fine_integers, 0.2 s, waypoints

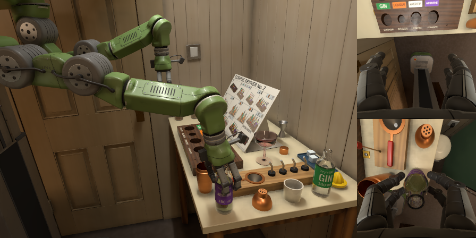R 723 -292 99, 17 4 -98, 25 -97 0, 45, tips 18 -31 146, 18 30 146, -18 30 146, -18 -30 146. L 576 113 287, 0 0 -100, 0 -100 0, 126, tips 18 74 147, 18 -74 147, -18 -74 147, -18 74 147. Base. Camera 578 -846 529, 4 93 -36, 99 -8 -7
72265,-29181,9897,-30825,-3855,-2755,4509,1843,-3093,14609,1842,3016,14606,-1842,3016,14606,-1842,-3024,14606,57606,11263,28655,-31410,-9,23,12610,1842,7400,14657,1842,-7408,14653,-1842,-7408,14653,-1842,7408,14654,0,0,0

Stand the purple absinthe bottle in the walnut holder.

72276,-29188,9924,-30834,-3855,-2771,3870,1843,-2655,14676,1842,2604,14670,-1842,2604,14670,-1842,-2873,14668,57581,11254,28669,-31417,-9,7,12610,1842,7400,14657,1842,-7408,14653,-1842,-7408,14653,-1842,7408,14654,-1,0,0
